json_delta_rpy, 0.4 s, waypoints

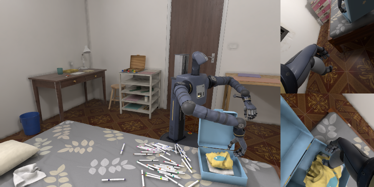R 534 -228 107, -45 -21 -87, 69 53 -49, 31, tips 15 24 124, 21 70 125, 4 70 125, -12 71 121, -27 73 109. L 431 271 177, 6 -6 -100, -77 64 -9, 34, tips 15 -23 124, 21 -71 125, 4 -72 125, -13 -72 122, -28 -74 109. Base. Camera 932 -1333 791, -75 60 -28, 62 78 0

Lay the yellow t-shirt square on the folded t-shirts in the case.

{"right": {"position": {"x": 4.7, "y": 1.8, "z": 23.8}, "rotation": {"roll": 1.8, "pitch": -2.5, "yaw": -0.8}, "thumb": {"thumb_x": 0.0, "thumb_y": 0.1, "thumb_z": 0.0}, "index": {"index_x": -0.3, "index_y": 0.9, "index_z": -0.3}, "middle": {"middle_x": 0.0, "middle_y": 0.1, "middle_z": 0.0}, "ring": {"ring_x": 0.0, "ring_y": 0.1, "ring_z": 0.0}, "little": {"little_x": 0.0, "little_y": 0.2, "little_z": 0.0}}, "left": {"thumb": {"thumb_x": 0.2, "thumb_y": -0.6, "thumb_z": 0.0}, "middle": {"middle_x": 0.0, "middle_y": 0.2, "middle_z": -0.7}, "little": {"little_x": 0.1, "little_y": -0.2, "little_z": 0.0}}, "base": {"forward": 0.1, "left": 0.0, "turn_left": 0.0}}
